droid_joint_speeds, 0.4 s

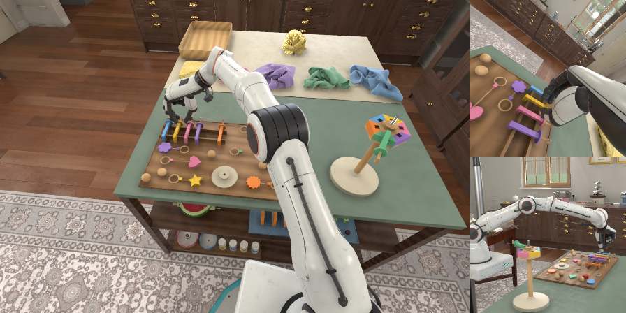R joints -32 58 48 27 72 -104, 631 554 874, -2 13 -99, -13 98 13, 20, tips 21 46 176, 33 87 179, 9 87 178, -14 57 94, -31 56 84. Torso joints 449. Base. Camera 15 177 1513, 60 15 -79, 25 -97 0

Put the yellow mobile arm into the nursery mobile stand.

[-0.08, 0.12, 0.02, 0.11, -0.16, -0.01, 0.86, 0.000, 0.000, 0.000, 0.000, 0.000, 0.000, 0.000, 0.000, 0.000, 0.000, 0.000, 0.000, 0.000, 0.000, 0.000, 0.000, 0.000, 0.000, 0.000]
